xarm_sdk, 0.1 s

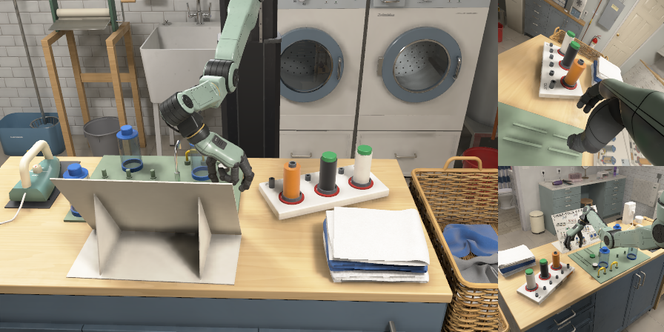R 729 -103 967, -9 1 -100, 32 95 -2, 62, tips 19 16 149, 31 97 150, 8 97 150, -13 49 80. Camera 1926 -94 1725, -86 3 -51, 5 100 -2
arm.set_servo_cartesian([728.9, -102.5, 967.4, -179.1, -5.2, 161.4])
arm.set_gripper_position(455)
arm.move_thumb(19.3, 16.0, 148.8)
arm.move_index(31.1, 96.8, 149.8)
arm.move_middle(8.4, 96.6, 149.6)
arm.move_ring(-13.2, 48.8, 79.8)

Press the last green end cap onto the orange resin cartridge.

arm.set_servo_cartesian([709.2, -147.6, 950.3, -179.1, -5.2, 168.9])
arm.set_gripper_position(458)
arm.move_thumb(19.3, 15.7, 148.8)
arm.move_index(31.1, 97.0, 149.8)
arm.move_middle(8.3, 96.7, 149.6)
arm.move_ring(-13.1, 48.8, 79.9)
